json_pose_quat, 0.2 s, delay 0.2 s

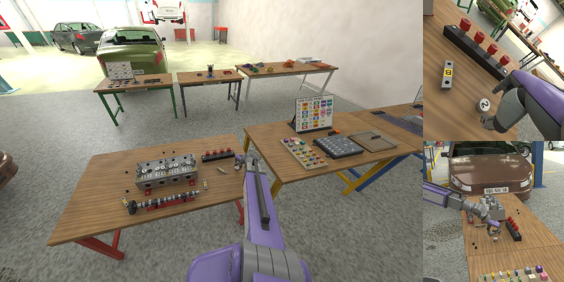R 643 -209 57, 0 0 -100, 100 0 0, 29, tips 15 14 122, 15 81 123, 7 36 87, -9 31 78, -18 32 70. Base. Camera 37 150 905, 72 -18 -66, -25 -97 0
{"arm": {"position": [0.643, -0.209, 0.057], "rotation": [0.002, 0.709, 0.706, 0.001], "gripper": 0.029, "thumb": [0.015, 0.014, 0.122], "index": [0.015, 0.081, 0.123], "middle": [0.007, 0.036, 0.087], "ring": [-0.009, 0.031, 0.078], "little": [-0.018, 0.032, 0.070]}, "base": [0.000, 0.000, 0.000]}

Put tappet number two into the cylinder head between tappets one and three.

{"arm": {"position": [0.643, -0.209, 0.029], "gripper": 0.014, "thumb": [0.015, 0.025, 0.122], "index": [0.015, 0.071, 0.123], "ring": [-0.008, 0.031, 0.078], "little": [-0.017, 0.032, 0.071]}}
